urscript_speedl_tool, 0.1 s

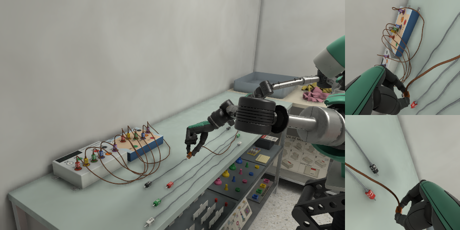R 440 516 1502, 31 84 44, -81 0 58, 1, tips 15 34 124, 16 57 125, 7 44 65, -10 41 57, -21 41 52. L 84 514 1003, -31 84 -44, 82 0 -58, 0, tips 14 -36 125, 17 -59 126, 6 -44 65, -10 -40 58, -22 -41 52. Base. Camera 1419, 1 34 94, 100 -2 0

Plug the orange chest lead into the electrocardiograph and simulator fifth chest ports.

speedl(in_tool([0.061, 0.078, -0.195, 0.01, 1.01, 0.00]), a=5) # right
rq_move(255) # right
set_thumb([0.000, 0.000, 0.000]) # right
set_index([0.000, 0.000, 0.000]) # right
set_middle([0.000, 0.000, 0.000]) # right
set_ring([0.000, 0.000, 0.000]) # right
set_little([0.000, 0.000, 0.000]) # right
speedl(in_tool([-0.078, -0.078, -0.137, -0.03, 1.05, -0.04]), a=5) # left
rq_move(255) # left
set_thumb([0.000, 0.000, 0.000]) # left
set_index([0.000, 0.000, 0.000]) # left
set_middle([0.000, -0.005, -0.010]) # left
set_ring([0.001, -0.008, -0.011]) # left
set_little([0.000, 0.000, 0.000]) # left
set_base([0.000, 0.000, 0.00])
